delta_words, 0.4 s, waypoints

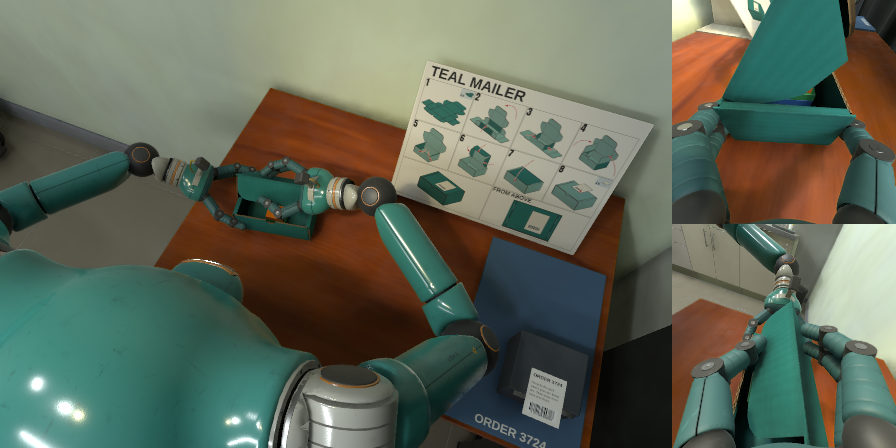R -148 764 486, -91 30 29, 19 -32 93, 38, tips 0 -28 145, 12 26 146, -12 28 147. L -209 862 515, 89 41 -18, -19 0 -98, 111, tips 0 65 146, 12 -62 147, -12 -63 147. Base. Camera 1644, -1 89 46, 100 1 0

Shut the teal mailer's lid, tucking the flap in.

R left 1 down 10 near 5 tipaway 4 tipright 2 close 2t500500500i500500500m500495499 L left 1 down 3 near 1 tipaway 0 close 15t500487503i500513502m500513502
